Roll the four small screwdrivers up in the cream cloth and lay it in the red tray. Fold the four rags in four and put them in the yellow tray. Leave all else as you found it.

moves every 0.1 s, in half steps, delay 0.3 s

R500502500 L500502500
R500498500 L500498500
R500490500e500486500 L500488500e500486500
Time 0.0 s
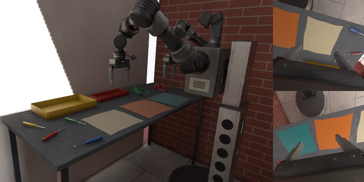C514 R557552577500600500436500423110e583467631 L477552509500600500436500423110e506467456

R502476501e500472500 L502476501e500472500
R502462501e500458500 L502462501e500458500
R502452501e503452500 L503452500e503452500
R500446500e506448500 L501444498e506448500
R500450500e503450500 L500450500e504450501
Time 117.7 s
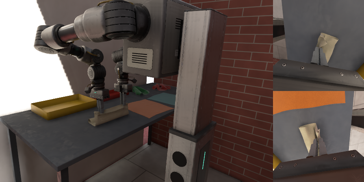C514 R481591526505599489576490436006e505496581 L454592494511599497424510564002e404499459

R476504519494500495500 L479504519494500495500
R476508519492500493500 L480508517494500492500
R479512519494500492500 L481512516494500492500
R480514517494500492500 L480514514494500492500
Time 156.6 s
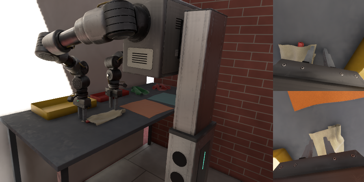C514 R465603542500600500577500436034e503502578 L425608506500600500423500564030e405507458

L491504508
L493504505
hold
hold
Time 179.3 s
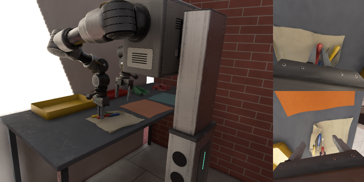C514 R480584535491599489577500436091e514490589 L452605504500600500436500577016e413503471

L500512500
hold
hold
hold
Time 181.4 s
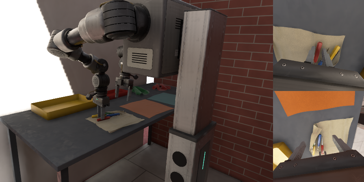C514 R480584535491599489577500436091e514490589 L452604504500600500436500577024e413503471

L449492507501484498500
L447496507501484498500e481484479
L448498505500484500503
L461498503500488500500
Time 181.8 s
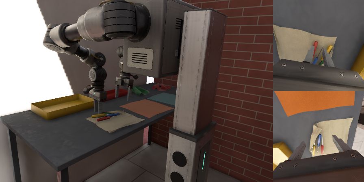C514 R480584534491599489577500436091e514490589 L445596505500600500430500571029e408497467

L476500503500494500500
hold
L497502500500498500500
hold
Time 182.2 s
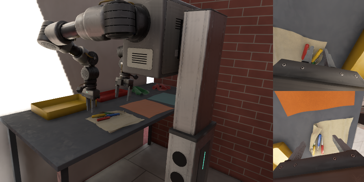C514 R480584535491599489577500436091e514490589 L437595506500600500424500565032e406495464

hold
hold
L504504501500500500507
L510506503500500500520
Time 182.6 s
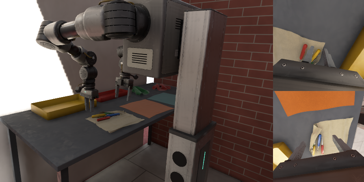C514 R480584535491599489577500436091e514490589 L435595506500600500423500564032e406495463

L516508506
L520512507500502500517
L523514507
L523512507500500500513
L522512508
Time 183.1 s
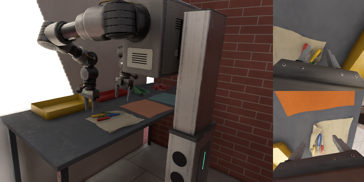C514 R480584534491599489577500436091e514490589 L437596507500600500423500564052e407496464

L522512508500500500513
L523512510
L522512508499500502510
L520516507
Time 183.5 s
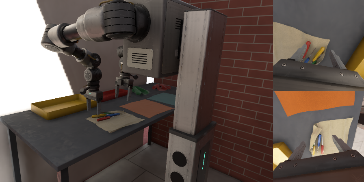C514 R480584535491599489577500436091e514490589 L441598509500600500423500564078e409498467

L519518506
L513522503
L504526501
L500528500
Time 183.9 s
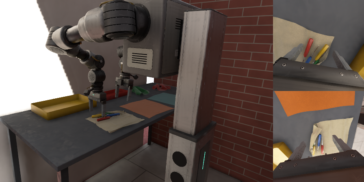C514 R480584535491599489577500436091e514490589 L446600510500600500423500564101e412500471

L498526499
L500520500
L500514500
L500508500
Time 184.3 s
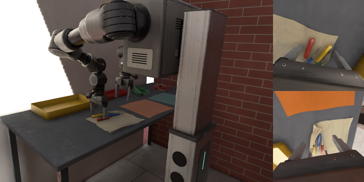C514 R480584534491599489577500436091e514490589 L447605511500600499423500564101e414504472

hold
hold
hold
L501502498502502501497
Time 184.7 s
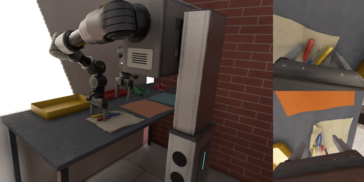C514 R480584535491599489577500436091e514490589 L447608511500600500423500564101e415506471

L503502497502502501496
L504502495500500500500
L505502497
L505500497500500500496
L507500495
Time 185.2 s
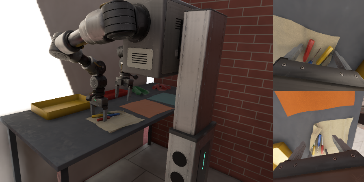C514 R480584535491599489577500436091e514490589 L447608510499600500424499565100e415506471

L505502494500500500496
L505502494
L504502495501500498496
L504502495
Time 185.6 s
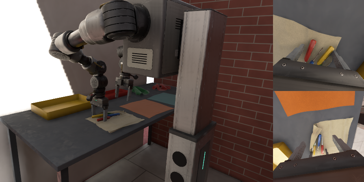C514 R480584535491599489577500436091e514490589 L448608510499600500424499565093e415506471

L505502494500500500496
L507502495
L507502495500500500496
L505502497e500494503
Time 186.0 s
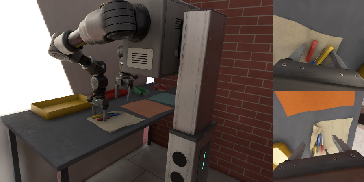C514 R480584535491599489577500436091e514490589 L449608509500600501424500564085e414507470

L504502495500500500496
L504502495
L505502494500500500496
L505502494
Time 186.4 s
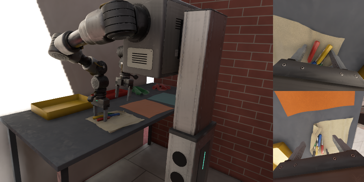C514 R480584535491599489577500436091e514490589 L450608508500600501423500564077e414507470

L505502494500500500496
L505502497
L504502498500500500496
hold
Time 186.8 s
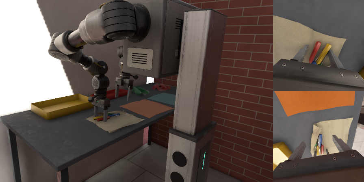C514 R480584535491599489577500436091e514490589 L451608507500600501423500564069e414506471

L501502498500500500496
hold
L501502498500500500496
hold
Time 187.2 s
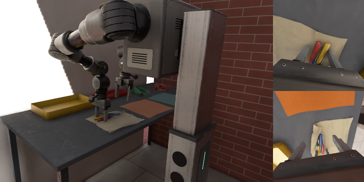C514 R480584535491599489577500436091e514490589 L452608506500600501423499564061e414507471

L500502500500500500496
hold
hold
hold
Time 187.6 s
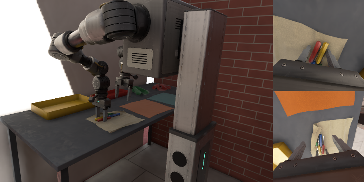C514 R480584534491599489577500436091e514490589 L452608506500600501423499564049e414507471

hold
hold
L501502498500500500497
hold
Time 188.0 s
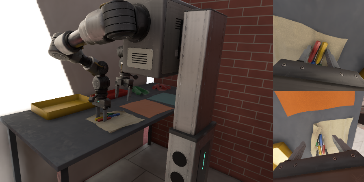C514 R480584535491599489577500436091e514490589 L452608506500600501423499564049e414507471

hold
hold
hold
hold
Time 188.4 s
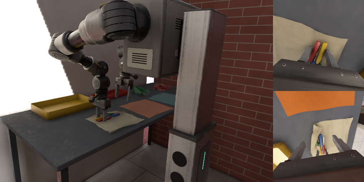C514 R480584535491599489577500436091e514490589 L452608506500600501423499564046e414507471

L497494500500500500507
L496484502
L496472502
L496466499498500499497
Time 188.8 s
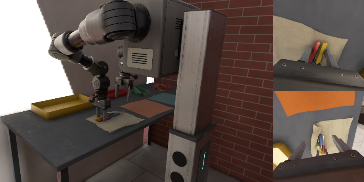C514 R480584535491599489577500436091e514490589 L452608506500600501423499564046e414507471

L487468500
L473474501500498500496
L465484501
L461492503500500500496
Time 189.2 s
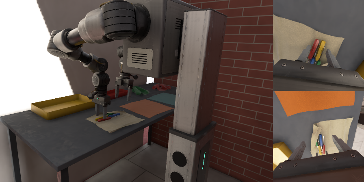C514 R480584535491599489577500436091e514490589 L452603506500600500424500564050e413503470

L458496503
L456498505500500500496
L458500503
L461500503500500500496e489486488
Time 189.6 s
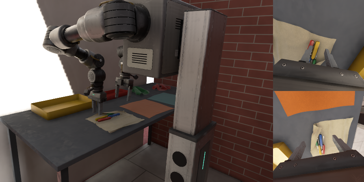C514 R480584534491599489577500436091e514490589 L445598506500600500423500564042e410499467

L469500502
L480500504
hold
L497502500
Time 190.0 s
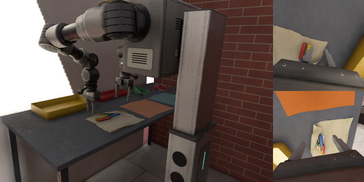C514 R480584535491599489577500436091e514490589 L437598507500600500423500564034e407497464

hold
hold
hold
L501508498
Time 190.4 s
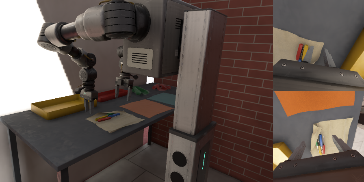C514 R480584535491599489577500436091e514490589 L434598508500600500423500564034e406496464

L503516500
L503528500
L500534500
L501538498
L502538501
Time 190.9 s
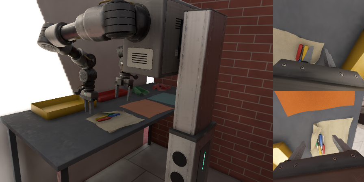C514 R480584534491599489577500436091e514490589 L434599507500600500423500564034e407497464

L502528501
L500518500
L500508500
hold
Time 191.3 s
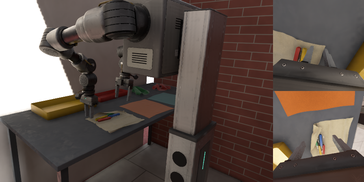C514 R480584534491599489577500436091e514490589 L434606508500600500423500564034e408503464

L500502500500500500497
L500502500500500500508
hold
hold
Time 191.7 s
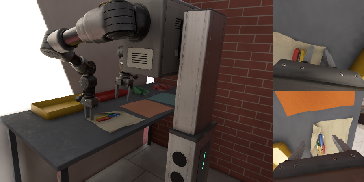C514 R480584534491599489577500436091e514490589 L434608508500600500423500564034e409504464

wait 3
L500504500
L500506500
L501508498
L501508498500500500493
L504508495
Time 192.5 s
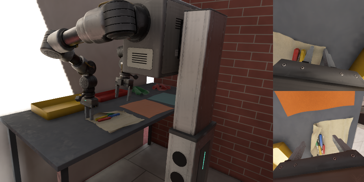C514 R480584535491599489577500436091e514490589 L434608508500600500423500564032e409504464

L507508495500500500490
R500502500 L505506494500500500494
L505506494500500500490
L505506494
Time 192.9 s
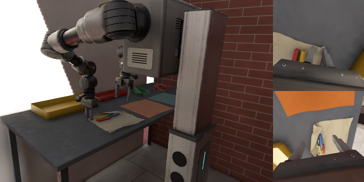C514 R480584534491599489577500436091e514490589 L435608507500600500423500564025e409505464

L508508494500500500494
L511506491500500500494
L509506492
hold
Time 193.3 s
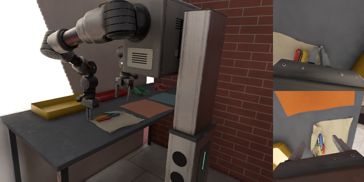C514 R480584534491599489577500436091e514490589 L436608507500600500423500564012e409505464

L503508497
hold
L503506497
hold
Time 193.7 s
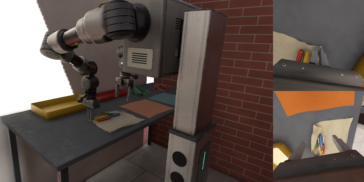C514 R480584534491599489577500436091e514490589 L437608506500600501423499564007e409505464

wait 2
L503502497
L503498497502500501500
L503492497502500504500
L503486497502500504500
L507482495503500505500
L508484494506500505500
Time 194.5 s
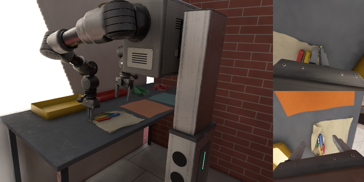C514 R480584534491599489577500436091e514490589 L437608505499600501423499564007e408505463

L508486494508500507500
L508488491506500508500
L509488489506500508500
L511490491506500508500
